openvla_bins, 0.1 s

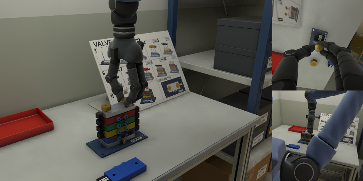R -32 19 756, 0 94 35, 77 23 -60, 14, tips 0 -19 176, 15 17 178, -15 18 178. Base. Camera 427, 0 -93 -36

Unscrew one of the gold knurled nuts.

128 128 128 128 92 115 0 128 128 128 128 128 128 128 128 128 128 128 128
